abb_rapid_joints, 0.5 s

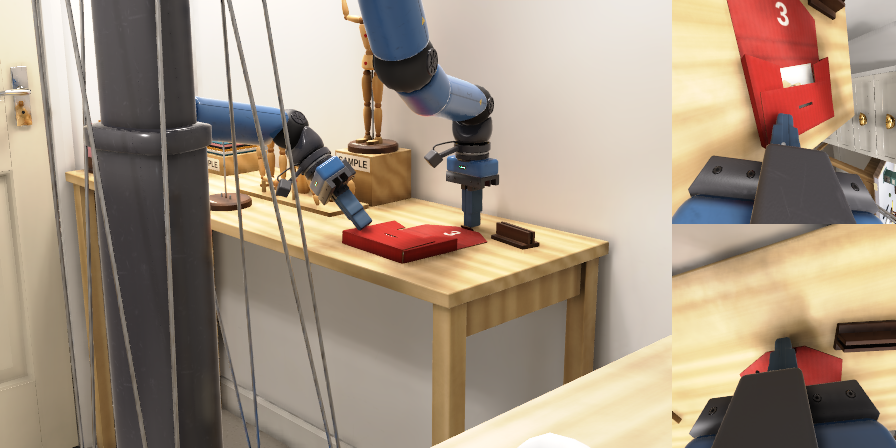R joints -6 22 55 0 -77 25, 553 -169 19, 2 -1 -100, -32 -95 0, 0. L joints -20 -7 86 44 -65 -29, 368 -36 41, 6 -68 -73, -58 -62 53, 0. Torso joints 805. Base. Camera -1030 -946 470, 80 55 -25, 57 -82 -2
T_ROB_R: MoveAbsJ [-5.9,22.2,55.3,-0.5,-76.5,24.7], vmax, fine, tool0;
T_ROB_R: g_MoveTo 0.0;
T_ROB_L: MoveAbsJ [-19.9,-7.4,85.6,43.6,-64.6,-29.2], vmax, fine, tool0;
T_ROB_L: g_MoveTo 0.0;
Set_torso [805.1];
Set_base [0.0,0.0,0.0];

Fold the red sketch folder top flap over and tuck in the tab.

T_ROB_R: MoveAbsJ [-5.6,24.1,50.5,-0.5,-73.8,24.5], vmax, fine, tool0;
T_ROB_L: MoveAbsJ [-20.2,-7.2,84.5,43.3,-63.7,-29.4], vmax, fine, tool0;
